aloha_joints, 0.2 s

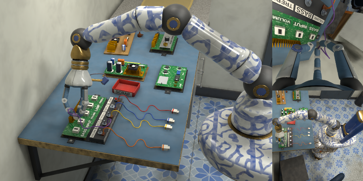R joints 4 53 7 61 24 70 -94, 650 114 91, -4 48 -88, 9 88 47, 13, tips 0 -12 147, 14 7 147, -14 7 147. Torso joints 533. Base. Camera 234 990 830, 19 -80 -56, -97 -23 1
[0.073, 0.918, 0.126, 1.072, 0.423, 1.226, -1.646, 0.09, 0.000, -0.012, 0.147, 0.014, 0.007, 0.147, -0.014, 0.007, 0.147, 0.533, 0.000, 0.000, 0.000]

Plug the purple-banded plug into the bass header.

[0.100, 0.954, 0.144, 1.086, 0.472, 1.178, -1.771, 0.12, 0.000, -0.013, 0.147, -0.018, 0.002, 0.129, 0.018, 0.003, 0.130, 0.533, 0.000, 0.000, 0.000]
